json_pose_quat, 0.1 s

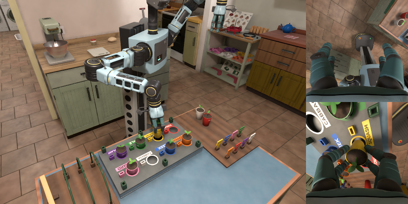R 328 -471 107, 14 -1 -99, -64 76 -10, 31, tips 19 -24 131, 19 24 131, -19 23 131, -19 -23 131. L 415 185 464, 0 0 -100, 0 -100 0, 112, tips 19 66 131, 19 -66 131, -19 -66 131, -19 66 131. Base. Camera 630 -1118 753, -38 73 -57, 89 46 1
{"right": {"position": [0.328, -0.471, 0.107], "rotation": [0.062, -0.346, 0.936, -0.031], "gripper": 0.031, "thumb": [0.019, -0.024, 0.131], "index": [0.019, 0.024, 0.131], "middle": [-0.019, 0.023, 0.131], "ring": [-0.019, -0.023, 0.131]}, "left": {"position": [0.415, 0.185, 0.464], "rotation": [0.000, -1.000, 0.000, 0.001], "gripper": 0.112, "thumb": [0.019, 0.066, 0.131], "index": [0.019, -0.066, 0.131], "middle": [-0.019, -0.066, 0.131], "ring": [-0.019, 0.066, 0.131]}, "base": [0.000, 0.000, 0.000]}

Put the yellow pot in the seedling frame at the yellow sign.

{"right": {"position": [0.330, -0.471, 0.099], "rotation": [0.061, -0.346, 0.936, -0.031], "gripper": 0.017, "thumb": [0.018, -0.016, 0.128], "index": [0.019, 0.010, 0.127], "middle": [-0.019, 0.010, 0.127], "ring": [-0.019, -0.010, 0.127]}, "left": {"position": [0.415, 0.186, 0.464], "rotation": [0.000, -1.000, 0.000, 0.000]}}
